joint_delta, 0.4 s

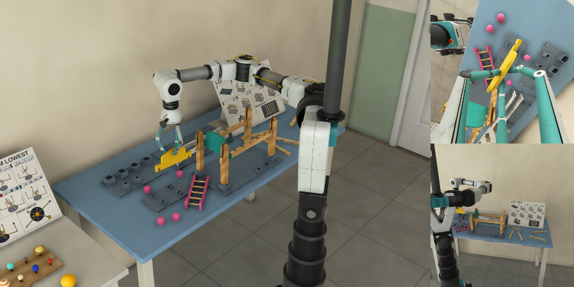R joints 90 40 -86 85 -92 94 -102, 575 -156 223, 0 0 -100, 84 -55 1, 16, tips 0 -9 198, 15 8 199, -16 8 200. Torso joints 377. Base. Camera -20 1441 1296, 22 -83 -52, -97 -26 0

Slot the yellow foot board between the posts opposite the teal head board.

R583642521601565588657485t500507497i498494499m501494499 T497 B500500500
